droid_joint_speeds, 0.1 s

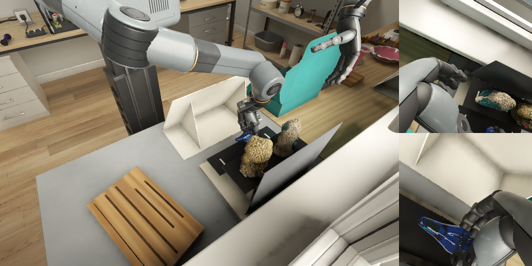R joints 79 10 -93 72 98 -61 -92, 499 129 133, 42 -1 -91, -87 30 -40, 30, tips 17 24 123, 26 71 124, 6 69 124, -14 42 57. L joints 43 81 -48 76 -61 67 -135, 583 310 354, -21 -80 -56, -68 -29 67, 96, tips 17 13 122, 29 -106 123, 6 -107 125, -18 -107 121. Torso joints 792. Base. Camera 755 -336 665, -51 45 -73, 66 75 0

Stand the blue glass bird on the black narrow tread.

[-0.11, -0.14, 0.00, -0.24, 0.00, 0.00, -0.16, 0.84, 0.000, 0.000, 0.000, 0.000, 0.000, 0.000, 0.000, 0.000, 0.000, 0.000, 0.000, 0.000, 0.00, 0.00, 0.00, 0.00, 0.00, 0.00, 0.00, 0.00, 0.000, 0.000, 0.000, 0.000, 0.000, 0.000, 0.000, 0.000, 0.000, 0.000, 0.000, 0.000, 0.000, 0.000, 0.000, 0.00]
